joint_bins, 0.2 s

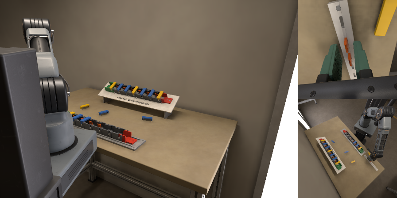R joints -35 48 87 0 45 -33, 486 301 54, 0 0 -100, -93 37 0, 23. Torso joints 566. Base. Camera -518 -398 489, 94 13 -33, 15 -99 3

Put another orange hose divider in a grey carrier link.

129 134 125 129 126 126 61 128 128 128 128
